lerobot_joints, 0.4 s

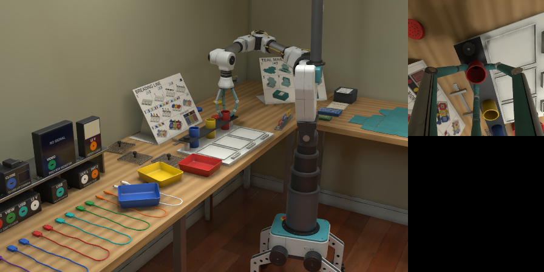R joints 107 40 -104 110 -81 82 133, 444 -84 954, 0 0 -100, -44 90 0, 44, tips 0 -28 199, 25 14 199, -24 15 199. Torso joints 331. Base. Camera -186 2384 1794, 27 -89 -35, -96 -29 0
{"j1.pos": 107.2, "j2.pos": 39.5, "j3.pos": -103.5, "j4.pos": 110.2, "j5.pos": -81.3, "j6.pos": 82.2, "j7.pos": 132.8, "grip.pos": 25, "thumb_x.pos": 0.0, "thumb_y.pos": -28.2, "thumb_z.pos": 198.5, "index_x.pos": 24.6, "index_y.pos": 14.4, "index_z.pos": 199.0, "middle_x.pos": -23.6, "middle_y.pos": 15.0, "middle_z.pos": 198.8, "t1.pos": 330.8, "forward.pos": 0.0, "left.pos": 0.0, "turn_left.pos": 0.0}

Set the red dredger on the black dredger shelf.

{"j1.pos": 107.0, "j2.pos": 39.6, "j3.pos": -103.7, "j4.pos": 110.2, "j5.pos": -81.6, "j6.pos": 81.9, "j7.pos": 132.8, "grip.pos": 16, "thumb_x.pos": 0.0, "thumb_y.pos": -16.1, "thumb_z.pos": 196.5, "index_x.pos": 5.7, "index_y.pos": 5.3, "index_z.pos": 194.0, "middle_x.pos": -6.6, "middle_y.pos": 5.1, "middle_z.pos": 193.8, "t1.pos": 331.1, "forward.pos": 0.0, "left.pos": 0.2, "turn_left.pos": 0.0}
